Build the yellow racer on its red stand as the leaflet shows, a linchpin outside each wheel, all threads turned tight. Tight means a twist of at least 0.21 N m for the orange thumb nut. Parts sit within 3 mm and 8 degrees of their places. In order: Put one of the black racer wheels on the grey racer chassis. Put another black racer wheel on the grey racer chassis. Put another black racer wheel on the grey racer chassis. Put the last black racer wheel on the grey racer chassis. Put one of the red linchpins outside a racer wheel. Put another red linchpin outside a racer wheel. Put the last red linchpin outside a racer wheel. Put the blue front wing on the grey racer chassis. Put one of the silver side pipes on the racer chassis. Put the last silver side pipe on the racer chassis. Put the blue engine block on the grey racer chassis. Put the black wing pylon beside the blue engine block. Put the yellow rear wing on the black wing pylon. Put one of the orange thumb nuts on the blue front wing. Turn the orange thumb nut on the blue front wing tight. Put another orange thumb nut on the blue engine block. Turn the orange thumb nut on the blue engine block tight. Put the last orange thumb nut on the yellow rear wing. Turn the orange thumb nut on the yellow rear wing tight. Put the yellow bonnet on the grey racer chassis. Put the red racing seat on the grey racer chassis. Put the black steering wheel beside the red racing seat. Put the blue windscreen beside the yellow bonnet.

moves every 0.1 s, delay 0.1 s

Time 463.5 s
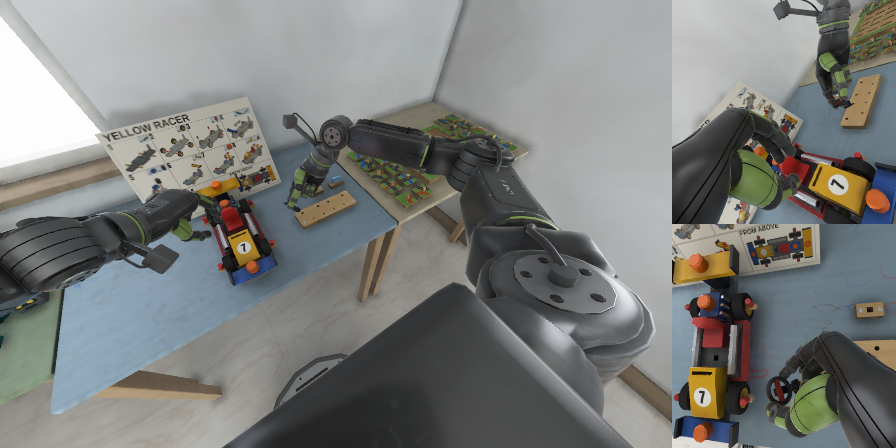C552 R467611353459557429463561570018t515525624i515570625m506545562r490543556l478541551e566571337 L442591324510593535478537410019t515470624i524436625m506436625r490460566l478461560e377559234

R475488468490482516500 L534503516507503499500
R479490473492485513500 L521510509505502499500
R488494484496491508500 L510507503e504508506
hold
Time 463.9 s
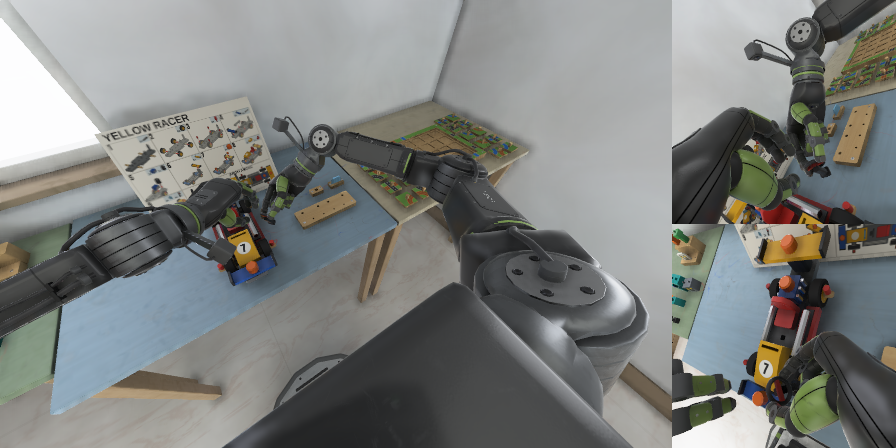C552 R457606339468538413434557549018t515525624i515570625m506545562r490543556l478541551e559578337 L455593331513589543475545414019t515470624i524436625m506436625r490460566l478461560e382566242

hold
R500499499
hold
hold
